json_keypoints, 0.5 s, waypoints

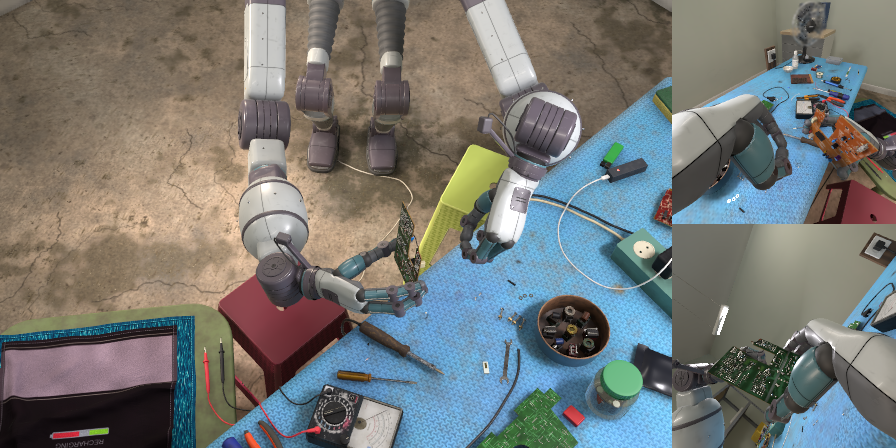R 979 125 146, -40 90 20, 91 34 25, 99, tips 21 -3 154, 30 121 155, 6 112 155. L 958 229 196, 1 -48 -88, -99 -10 4, 0, tips 24 -47 133, 28 -66 135, 9 -54 85. Camera 1746 44 1397, -56 -3 -83, -6 100 0
{"right": {"points": [1026.0, 17.9, 121.6, 924.6, 105.0, 131.0, 1032.5, 145.8, 160.7], "thumb": [20.8, -2.7, 153.8], "index": [29.6, 121.2, 154.6], "middle": [5.6, 112.5, 154.9]}, "left": {"points": [956.2, 285.8, 301.0, 948.0, 227.6, 195.9, 967.9, 229.6, 195.2], "thumb": [24.3, -46.6, 133.0], "index": [27.7, -65.6, 135.4], "middle": [8.7, -54.1, 85.0]}}

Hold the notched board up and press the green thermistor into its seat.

{"right": {"points": [1017.0, 32.5, 90.0, 937.7, 120.6, 145.4, 1039.0, 143.5, 155.6], "thumb": [23.9, 29.4, 154.8], "index": [28.6, 95.2, 156.6], "middle": [5.8, 105.0, 154.3]}, "left": {"points": [956.5, 264.7, 296.7, 948.1, 206.3, 191.7, 968.1, 208.3, 191.0], "thumb": [24.2, -48.0, 131.6], "index": [27.9, -64.0, 134.0], "middle": [8.6, -53.9, 85.6]}}
